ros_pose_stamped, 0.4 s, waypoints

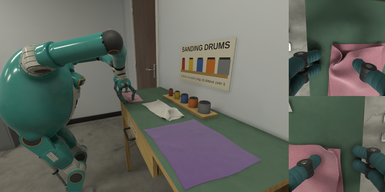R 454 -84 883, 16 -1 -99, -99 -1 -16, 46, tips 0 -32 146, 12 31 147, -12 31 147. L 461 158 884, 18 0 -98, 98 1 18, 45, tips 0 32 146, 12 -31 147, -12 -31 147. Base. Camera 276 -953 1160, 31 91 -28, 94 -33 -5
right_pose: {position: {x: 0.4542, y: -0.0837, z: 0.8834}, orientation: {x: -0.706, y: 0.703, z: -0.062, w: 0.055}}
right_gripper: {position: 0.0460}
right_thumb: {thumb_x: 0.0000, thumb_y: -0.0321, thumb_z: 0.1456}
right_index: {index_x: 0.0115, index_y: 0.0310, index_z: 0.1467}
right_middle: {middle_x: -0.0115, middle_y: 0.0309, middle_z: 0.1465}
left_pose: {position: {x: 0.4608, y: 0.1578, z: 0.8838}, orientation: {x: 0.702, y: 0.706, z: 0.064, w: 0.063}}
left_gripper: {position: 0.0453}
left_thumb: {thumb_x: 0.0000, thumb_y: 0.0317, thumb_z: 0.1456}
left_index: {index_x: 0.0115, index_y: -0.0306, index_z: 0.1467}
left_middle: {middle_x: -0.0115, middle_y: -0.0308, middle_z: 0.1467}
base: {forward: 0.0000, left: 0.0000, turn_left: 0.000}

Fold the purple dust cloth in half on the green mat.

right_pose: {position: {x: 0.4598, y: -0.0875, z: 0.9194}, orientation: {x: -0.706, y: 0.703, z: -0.060, w: 0.055}}
right_gripper: {position: 0.0462}
right_thumb: {thumb_x: 0.0000, thumb_y: -0.0322, thumb_z: 0.1457}
right_index: {index_x: 0.0115, index_y: 0.0305, index_z: 0.1470}
right_middle: {middle_x: -0.0115, middle_y: 0.0314, middle_z: 0.1463}
left_pose: {position: {x: 0.4647, y: 0.1538, z: 0.9195}, orientation: {x: 0.702, y: 0.706, z: 0.061, w: 0.062}}
left_gripper: {position: 0.0457}
left_thumb: {thumb_x: 0.0000, thumb_y: 0.0323, thumb_z: 0.1456}
left_index: {index_x: 0.0115, index_y: -0.0314, index_z: 0.1468}
left_middle: {middle_x: -0.0115, middle_y: -0.0312, middle_z: 0.1468}
base: {forward: 0.0000, left: -0.0001, turn_left: 0.000}
